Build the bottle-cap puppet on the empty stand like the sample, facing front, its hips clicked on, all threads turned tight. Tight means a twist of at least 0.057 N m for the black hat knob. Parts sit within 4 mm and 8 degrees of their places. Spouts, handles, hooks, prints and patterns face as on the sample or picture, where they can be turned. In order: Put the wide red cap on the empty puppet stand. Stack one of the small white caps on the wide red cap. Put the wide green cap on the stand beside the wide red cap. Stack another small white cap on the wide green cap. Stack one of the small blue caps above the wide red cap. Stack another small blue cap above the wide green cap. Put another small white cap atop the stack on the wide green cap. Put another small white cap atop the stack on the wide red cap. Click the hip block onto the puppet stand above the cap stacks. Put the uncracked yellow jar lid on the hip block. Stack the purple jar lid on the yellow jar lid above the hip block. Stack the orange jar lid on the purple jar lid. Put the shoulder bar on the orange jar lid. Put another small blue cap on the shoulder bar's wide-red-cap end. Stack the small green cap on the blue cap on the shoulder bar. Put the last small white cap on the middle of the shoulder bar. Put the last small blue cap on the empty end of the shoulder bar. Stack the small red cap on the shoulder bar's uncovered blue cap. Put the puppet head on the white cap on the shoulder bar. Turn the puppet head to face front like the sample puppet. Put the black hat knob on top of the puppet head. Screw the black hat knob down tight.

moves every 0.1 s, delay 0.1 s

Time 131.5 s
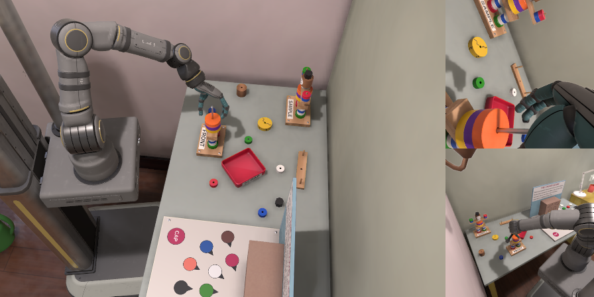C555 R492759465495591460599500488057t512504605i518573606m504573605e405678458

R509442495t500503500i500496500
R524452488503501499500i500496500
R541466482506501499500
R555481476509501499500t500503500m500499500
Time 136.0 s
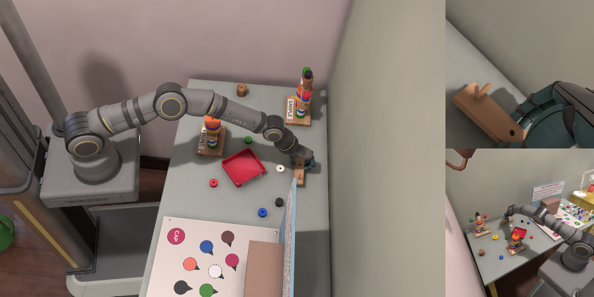C555 R565792436500600500598500481026t512519605i518557606m503558605e465718440

R451459519500498500500
R448461520
R448462520
R447462520500499501500
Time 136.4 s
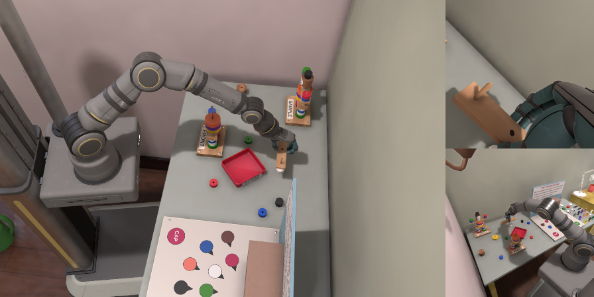C555 R547777443501600500599499483026t513518605i518557606m503558605e453697447

R448462520
R448462521500498501500
R448461521
R448461521500498501500
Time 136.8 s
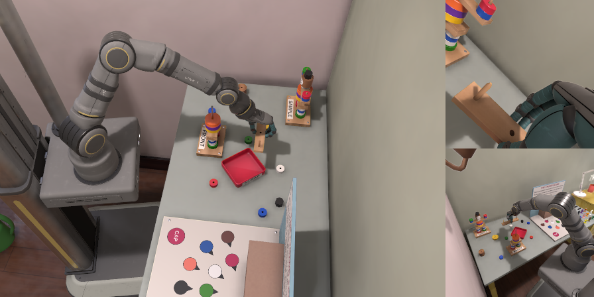C555 R529763450501600500599499485026t513518605i518557606m503558605e435682450

R449462520
R453465518
R458469516500499501500
R462472515
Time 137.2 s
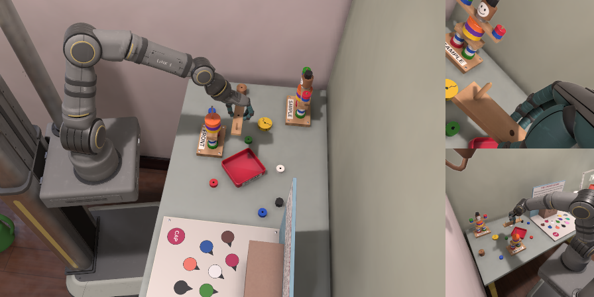C555 R512751457501600501599499486026t513518605i518557606m503558605e416673447

R465475513e466492484
R467476513499500501500e463499498
R469479512499499501500e462503508
R472488511e468505508
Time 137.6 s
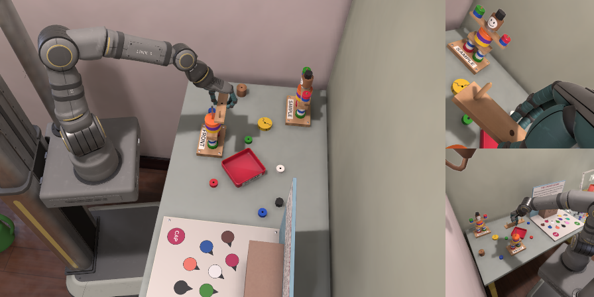C555 R499743462500600500599500487026t513518605i518557606m503558605e404670441

R479497508
R488502504
hold
hold
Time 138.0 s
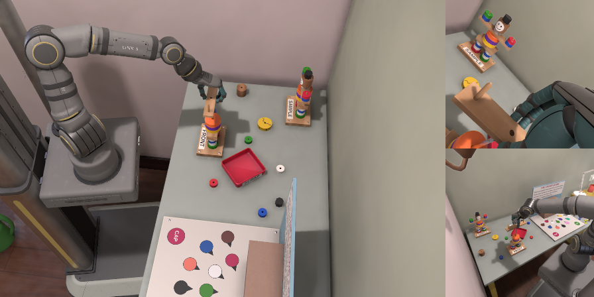C555 R492741464500600500599500488026t513518605i518557606m503558605e394671443

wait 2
R501507499502500500500
R502513499504501499500
R502517499
R502515499
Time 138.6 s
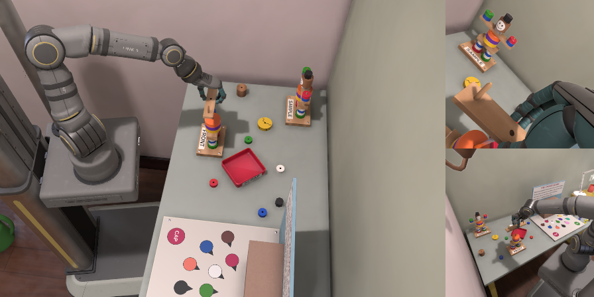C555 R492743464500600502599501488026t513518605i518557606m503558605e395671443

R501512499
R501509499
hold
hold
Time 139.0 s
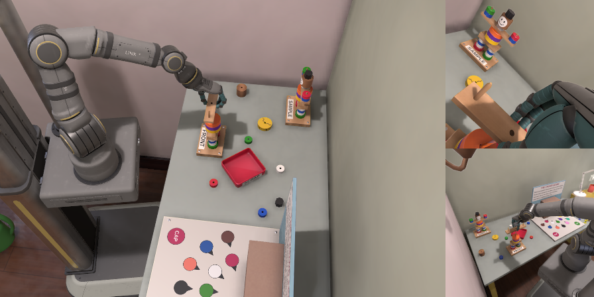C555 R493748464500600503599500487026t513518605i518557606m503558605e396671443

R500501500
hold
hold
R501509499
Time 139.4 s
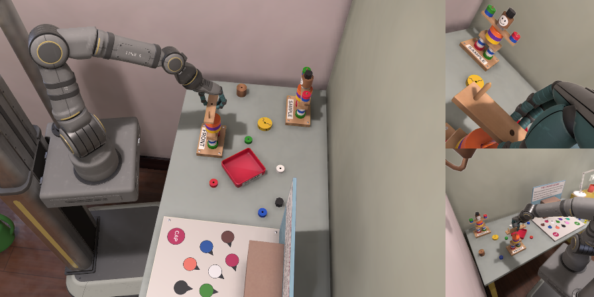C555 R493748465500600503599500487026t513519605i518557606m503558605e397671444

R501519499
R501532499
R501538499
R500534499
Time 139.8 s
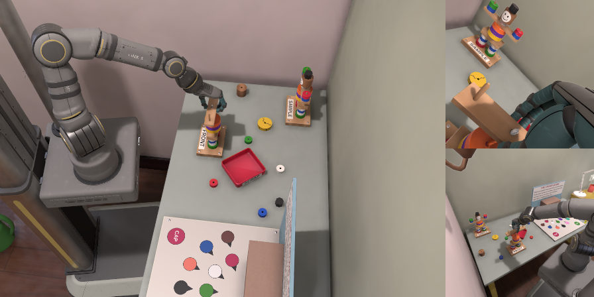C555 R493754464500600503599500487026t513518605i518557606m503558605e399672445

R500525499t501505499
R500514500t500502500i500498500m500499500
Rt500499500i500501500m500501500
Rt500499500i500501500m500502500
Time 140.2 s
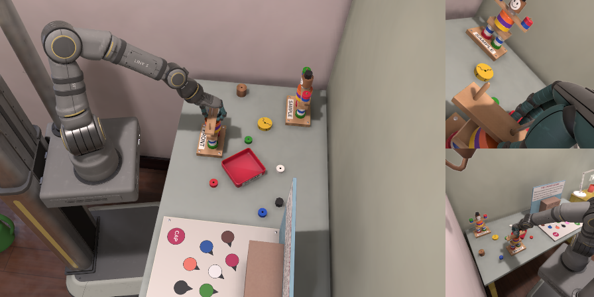C555 R493764464500600503599500487027t513518605i518557606m503558606e403673449

Rt500498500i500502500m500502500
Rt500497500i500503500m500503500
Rt500495500i500507500m500506500
Rt500497500
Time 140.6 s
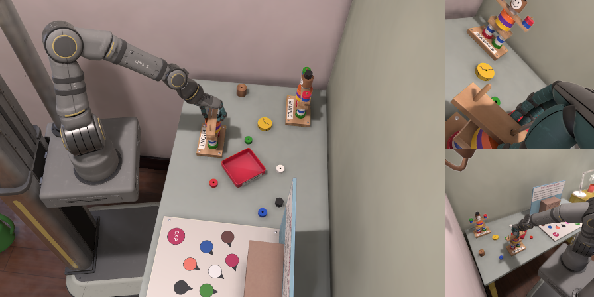C555 R493764465500600503599500487031t513516605i518560606m503560606e403673450

Ri500504499m500503499
Ri500501499
Rt500501500
hold
